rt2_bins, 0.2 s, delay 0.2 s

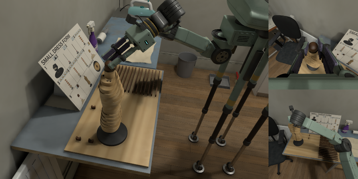R 747 501 390, 72 42 -55, 50 -86 0, 29. Base. Camera 643 1059 756, 3 -76 -65, -100 -8 4

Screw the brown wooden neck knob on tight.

0 128 129 128 127 126 78 201 128 128 128
